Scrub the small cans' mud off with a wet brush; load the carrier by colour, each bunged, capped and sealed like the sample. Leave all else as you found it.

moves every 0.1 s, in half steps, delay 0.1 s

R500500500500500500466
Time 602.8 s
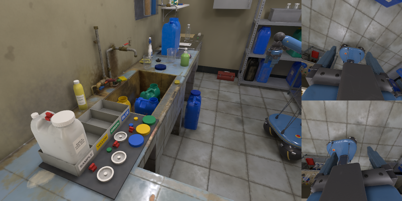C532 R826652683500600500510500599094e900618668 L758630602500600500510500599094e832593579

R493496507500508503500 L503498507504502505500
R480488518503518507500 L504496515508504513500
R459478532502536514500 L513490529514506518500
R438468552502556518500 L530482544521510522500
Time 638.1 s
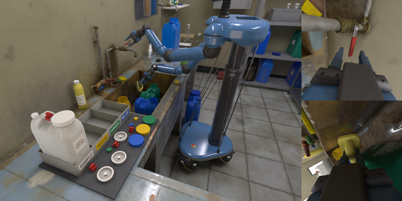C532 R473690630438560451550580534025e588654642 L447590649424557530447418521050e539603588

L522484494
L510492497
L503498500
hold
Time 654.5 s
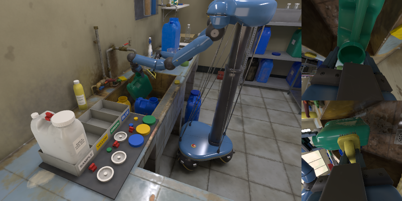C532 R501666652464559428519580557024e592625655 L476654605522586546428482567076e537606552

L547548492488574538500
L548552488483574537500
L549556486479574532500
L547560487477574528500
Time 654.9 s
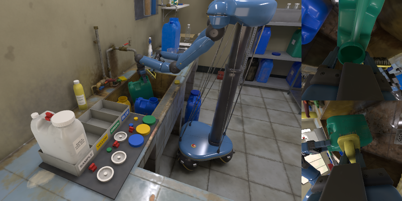C532 R501666652464559428519580557024e592625655 L486665603514596523482479596076e548615554

L541568488478568524500
L534574490480556520500
L523572492486536512500
L512562494493520507500
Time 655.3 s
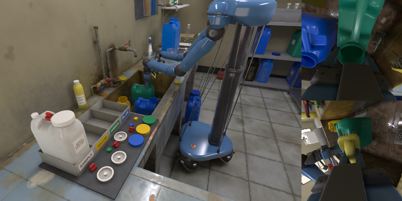C532 R501666652464559428519580557024e592625655 L494681601504600502531497595076e559622556

L504546498
L503534500
L500518500
L500510500499500504518
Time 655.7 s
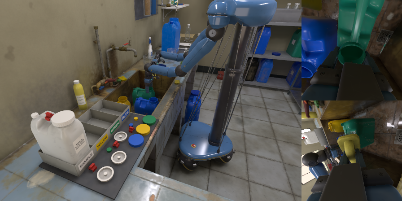C532 R501666652464559428519580557024e592625655 L495691600502600500536499593076e560623557

hold
hold
hold
L500500500
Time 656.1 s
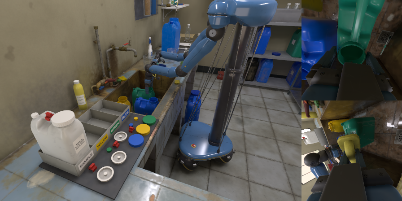C532 R501666652464559428519580557024e592625655 L495692600500600499536500593094e561623557

hold
L500496500
L501486498
L501474498
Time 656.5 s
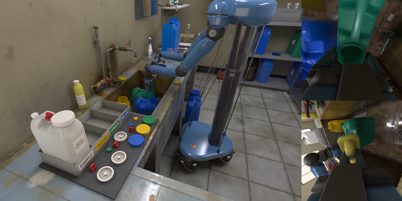C532 R501666652464559428519580557024e592625655 L495692600501600499536500593094e561623557

L502456494
L503440485
L508442461501502498500
L514454436
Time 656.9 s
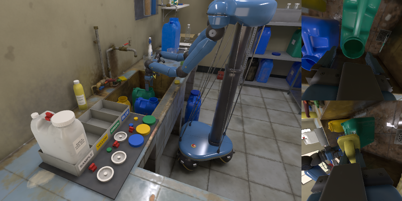C532 R501666652464559428519580557024e592625655 L496681598500600500536500593094e562624555

L520474414498502499500
L522492400498502499500
L523502393
L524506392
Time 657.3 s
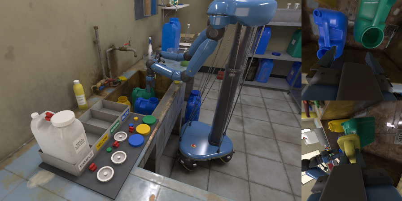C532 R501666652464559428519580557024e592625655 L500677578501600500538500593094e569630546

L523506396499498502500
L521506406499496502500
L516506430
L510504455500498500500
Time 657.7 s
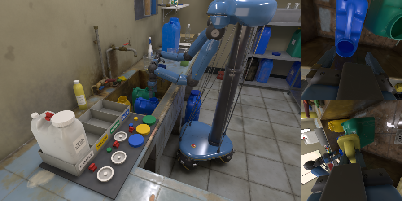C532 R501666652464559428519580557024e592625655 L504678557500600500536500593094e579634536

L505502479
hold
hold
L498510499
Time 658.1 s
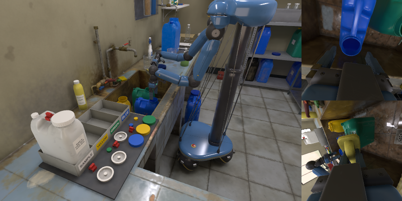C532 R501666652464559428519580557024e592625655 L505678553500600500536500593094e581635534

L498524496499498502500
L500536497
L498546499
L498544499
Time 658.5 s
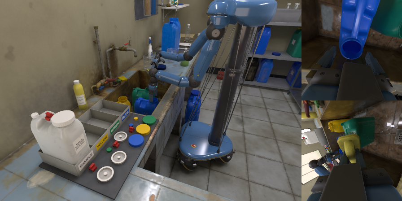C532 R501666652464559428519580557024e592625655 L505685552500600500535500594094e582635534

L501536498
L501526498
L500516500500500500460
L500506500500500500460
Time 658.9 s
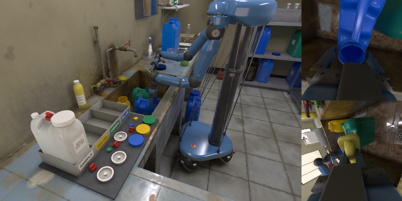C532 R501666652464559428519580557024e592625655 L505692552500600500535500594094e583635534

L500502500500500500460
L500500500500500500460
L503504500500500500460
L503502500500500500490
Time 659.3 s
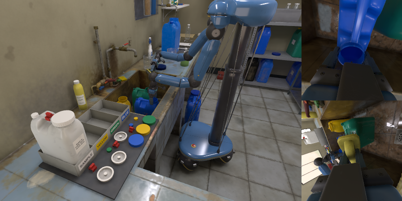C532 R501666652464559428519580557024e592625655 L505692552500600500535500594076e582635534

L503502500500500500490
L503492500500500500490
L503480500500498500500
L497456500502488501500
